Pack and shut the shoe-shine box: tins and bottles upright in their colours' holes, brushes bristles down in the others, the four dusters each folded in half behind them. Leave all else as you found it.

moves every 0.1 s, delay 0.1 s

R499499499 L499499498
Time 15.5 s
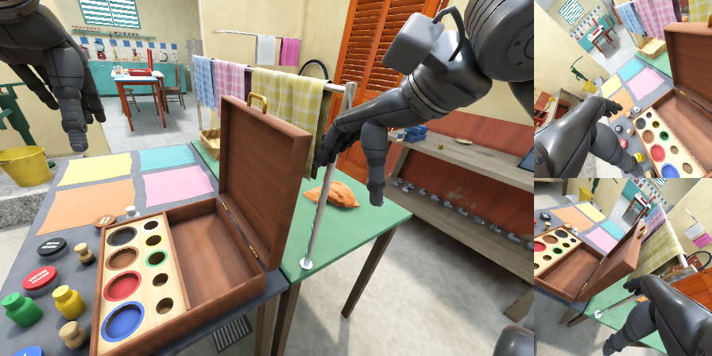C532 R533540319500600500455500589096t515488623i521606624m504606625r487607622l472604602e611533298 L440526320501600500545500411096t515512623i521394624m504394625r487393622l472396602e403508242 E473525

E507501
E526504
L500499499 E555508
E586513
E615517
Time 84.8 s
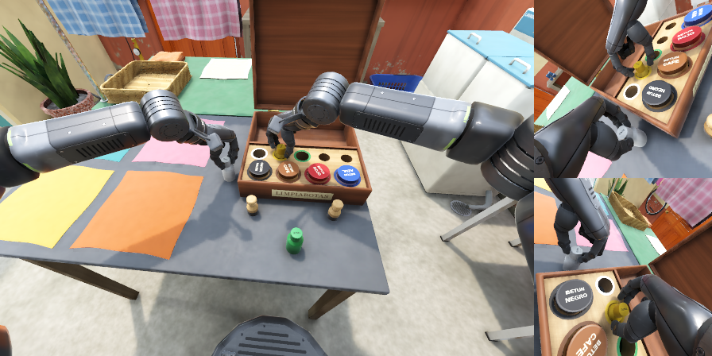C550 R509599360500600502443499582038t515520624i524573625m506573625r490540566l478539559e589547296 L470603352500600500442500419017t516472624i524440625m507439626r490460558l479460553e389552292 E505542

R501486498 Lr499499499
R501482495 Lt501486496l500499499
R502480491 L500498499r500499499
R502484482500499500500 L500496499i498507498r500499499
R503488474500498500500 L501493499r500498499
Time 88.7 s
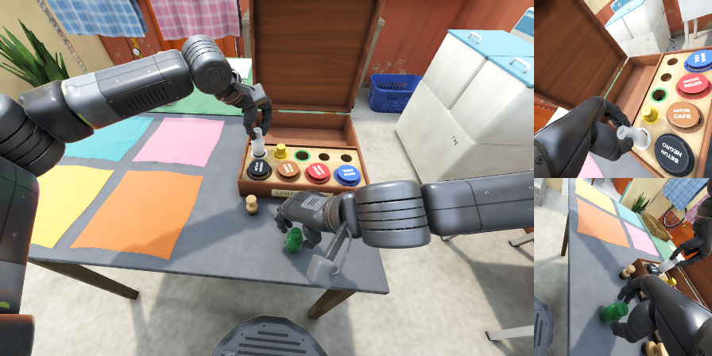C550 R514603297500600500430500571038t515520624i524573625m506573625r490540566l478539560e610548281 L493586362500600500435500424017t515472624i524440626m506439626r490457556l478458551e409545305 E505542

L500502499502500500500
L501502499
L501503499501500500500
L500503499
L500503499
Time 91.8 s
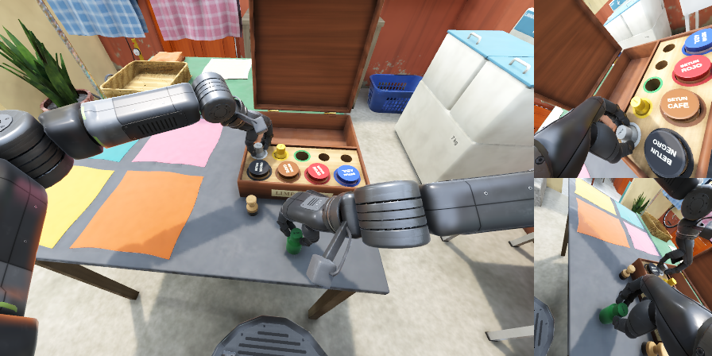C550 R514603297500600500430500571019t515528625i524562626m506563626r490540566l478539560e610548282 L493600362500600502435501424032t515478624i524432626m506431626r490458557l478459552e408551305 E505542

Rt501511497i499498499m500498498r500500498l501500498 Lr500501503l500501503
Rt502517495i499496498m500496497r500500497
Rt501514496i499494498m500494498r500500497l501501497 Lr500500502l500500502
Ri499492498m500493498r500500497
Rr500500497l501500498 L500499499r500500502
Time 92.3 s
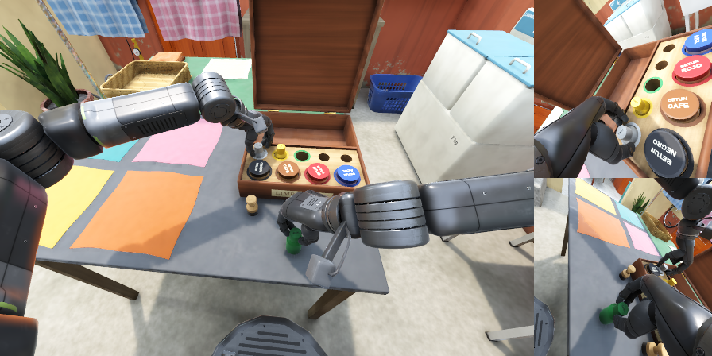C550 R514603297500600500430500571017t515530624i524563625m506563625r490540563l479540557e610548282 L493600362500600502435502424038t515480624i524426626m506427626r490459562l478461557e408551305 E505542

Rr500500497l500500498 Lr500500502l501500502
Rr500500497l500500498 Lr500500502
hold
R500498499r500501497l500501498 Lr500501501
R500495499 Lr500501501
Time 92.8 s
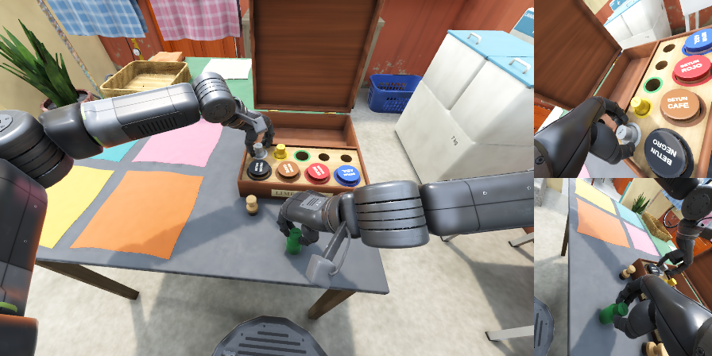C550 R514603297500600500430500571017t515530624i524562625m506562625r490540559l479540554e610548282 L493600362500600502435502424038t515480624i524426626m506427626r490459565l479461559e408551305 E505542

R500490499
R500486499r500501498l500501498
R500482499 L500498499
R500478499500501499500 L500496499
R500473499r499502499e499480498 L500493499
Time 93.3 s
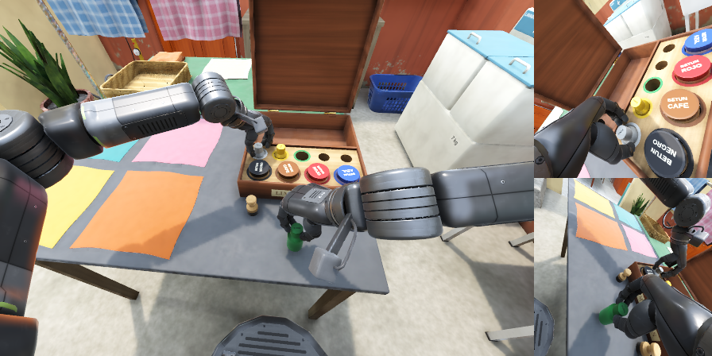C550 R514597297500600500430500572017t515530624i524562625m506562625r490542556l478541551e610545281 L493600362500600502435502424038t515480624i524426626m506427626r490460566l479461559e408551305 E505542

R500469499500501500500e501477495 L500490499
R500466502 L500487499
R501464506500501500500 L499484498
R502470515500502500500 L498483495500501500500
R504481527500503500500 L497483490500503500500
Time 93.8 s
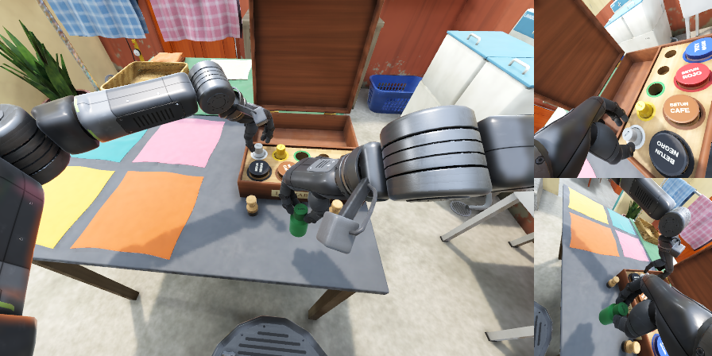C550 R514580300500600500432500573017t515530624i524562625m506562625r490543556l478542551e610534279 L493594362500600502435502424038t515480624i524426626m506427626r490460566l479461559e408549305 E505542

R506492535500503500500 L494487483499505500500
R506497538500503500500 L492492476499508500500
R506499538501503500500e497504504 L491496472499510500500
R506499537501502500500e497503504 L490498470499511500500
R507498537501502500500e494504506 L490499469499511500500
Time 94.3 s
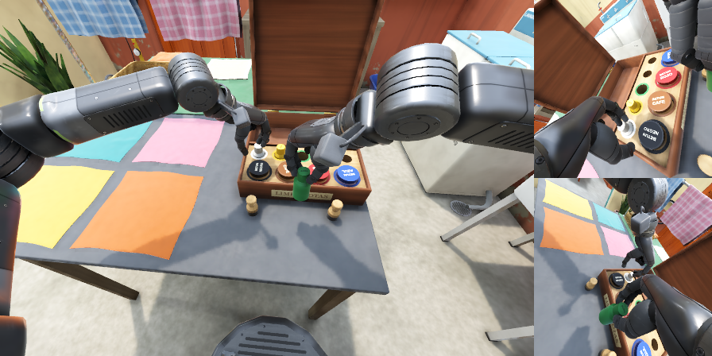C550 R517577319500600500436500577017t515530624i524562625m506562625r490543556l478542551e610534280 L489589351500600501426501433038t515480624i524426626m506427626r490460566l479461559e401547301 E505542

R507498538500503500500e493504507 L490499469499510500500e481500487
R506499538500503500500e491503508 L491500470499511500500e484499488
R506499538501503500500e490503509 L493499469499512500500
R507500538501503500500e489505510 L498501468499513500500
R507499537501503500500e488503510 L504503469499514500500
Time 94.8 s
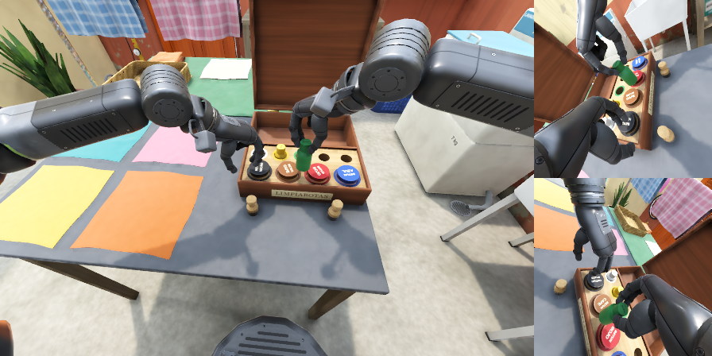C550 R521577340500600500440501580017t515530624i524562625m506562625r490543556l478542551e606536284 L485589334500600501413501450038t515480624i524426626m506427626r490460566l479461559e392547294 E505542

R506500536e487502510 L509507472499514500500
R506502532501502500500 L510510477499514500500
R504507524500502500500 L508515483500510500500
R503513516 L505520490500505500500
R502516509501501500500 L502521495
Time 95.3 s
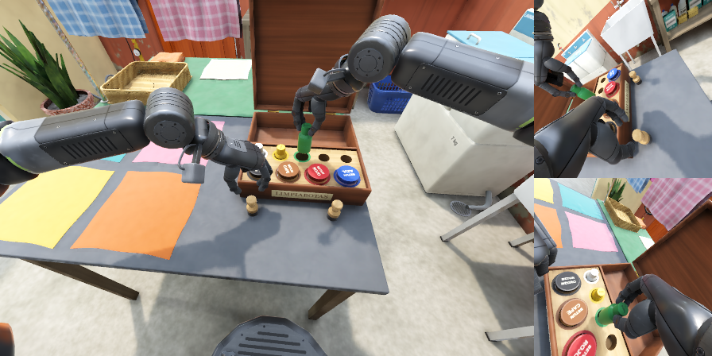C550 R524580357500600499442501582017t515530624i524562625m506562625r490543556l478542551e599539289 L489596322500600500404500471038t515480624i524426626m506427626r490460566l479461559e391550294 E505542

R501515503 L501519497
R500510500 L500516499
R500507499 L500513499
R500503499 L500509499
L500506499
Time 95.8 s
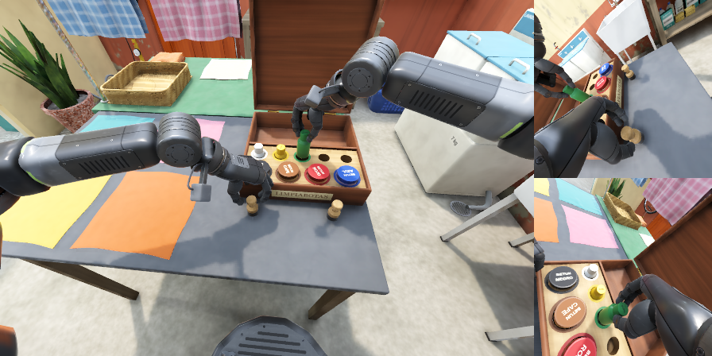C550 R524586359500600500443500582017t515530624i524562625m506562625r490543556l478542551e599542290 L489605322500600500404500472038t515480624i524426626m506427626r490460566l479461559e391555294 E505542

L500503499
hold
L501499499
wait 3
R501500499
R501501498501500501500
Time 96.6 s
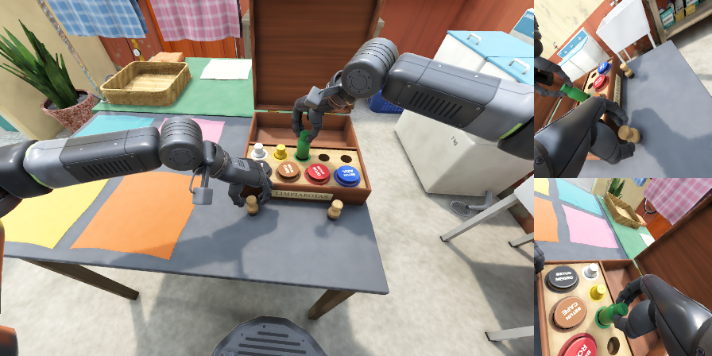C550 R524586359500600500443500582017t515530624i524562625m506562625r490543556l478542551e599543290 L489607322500600500404500471038t515480624i524426626m506427626r490460566l479461559e391557294 E505542

R501501498502500502500
R501501498502500502500t501512497m499493497
R501502498
R500503498
R500503499
